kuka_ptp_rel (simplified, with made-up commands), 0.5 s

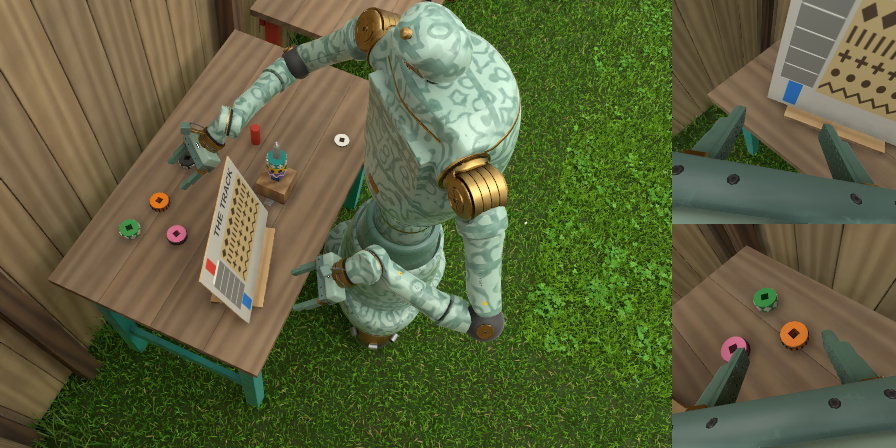R joints 37 36 -40 96 34 -63 -125, 620 -244 853, 76 7 -64, 10 -100 0, 80. L joints 6 44 -28 135 30 -71 -126, 444 199 883, 75 -24 -62, -31 -95 -1, 80. Torso joints 316. Base. Camera 660 659 2171, -25 -41 -88, -92 39 9

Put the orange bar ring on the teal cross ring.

R: PTP_REL {A1 4.63, A2 -7.82, A3 -4.71, A4 -22.78, A5 -6.83, A6 17.23, A7 -6.80}
L: PTP_REL {A1 0.01, A2 -0.03, A3 -0.02, A4 0.02, A5 -0.01, A6 -0.05, A7 0.01}
